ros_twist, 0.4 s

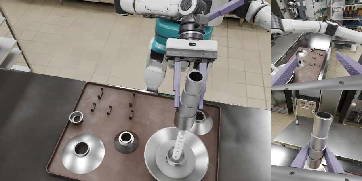R 691 104 409, 84 20 -51, 23 -97 0, 48. L 308 71 451, 42 -76 -49, -88 -48 -1, 128. Camera 1084 94 948, -58 -20 -79, -31 95 -1

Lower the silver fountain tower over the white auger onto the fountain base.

right_twist: {linear: {x: 0.009, y: 0.013, z: -0.019}, angular: {x: 0.00, y: -0.02, z: 0.02}}
right_gripper: {position: 0.029}
left_twist: {linear: {x: 0.000, y: 0.000, z: 0.000}, angular: {x: 0.00, y: 0.00, z: 0.00}}
left_gripper: {position: 0.128}
